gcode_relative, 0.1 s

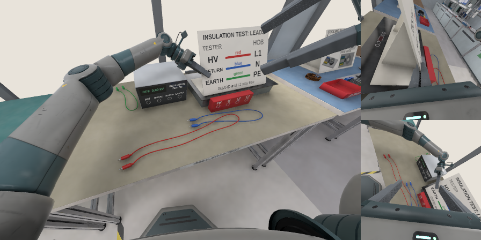R 433 -247 369, 50 56 -66, 87 -33 38, 128. L 715 -211 159, -13 -84 -53, -85 -19 50, 3. Base. Camera 135 -10 455, 68 -7 -73, -10 -99 0

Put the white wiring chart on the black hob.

T2 G91 G1 X0.0 Y0.0 Z0.0 A0.0 B0.0 C0.0 S0.0
